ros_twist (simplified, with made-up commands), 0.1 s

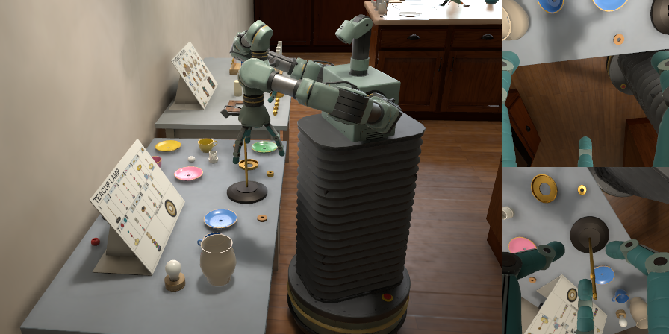R 367 -107 1097, 0 0 -100, 0 100 0, 51, tips 0 -34 147, 29 17 147, -29 17 147. L 503 259 1070, 0 0 -100, 0 -100 0, 142, tips 0 82 147, 71 -41 147, -71 -41 147. Base. Camera 877 1520 1704, -24 -85 -47, -96 29 -3

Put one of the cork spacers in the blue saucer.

right_twist: {linear: {x: 0.000, y: 0.000, z: 0.000}, angular: {x: 0.00, y: 0.00, z: 0.00}}
right_gripper: {position: 0.051}
right_thumb: {thumb_x: 0.000, thumb_y: 0.000, thumb_z: 0.000}
right_index: {index_x: 0.000, index_y: 0.000, index_z: 0.000}
right_middle: {middle_x: 0.000, middle_y: 0.000, middle_z: 0.000}
left_twist: {linear: {x: 0.000, y: 0.000, z: 0.000}, angular: {x: 0.00, y: 0.00, z: 0.00}}
left_gripper: {position: 0.142}
left_thumb: {thumb_x: 0.000, thumb_y: 0.000, thumb_z: 0.000}
left_index: {index_x: 0.000, index_y: 0.000, index_z: 0.000}
left_middle: {middle_x: 0.000, middle_y: 0.000, middle_z: 0.000}
cmd_vel: {linear: {x: -0.046, y: -0.034}, angular: {z: 0.57}}
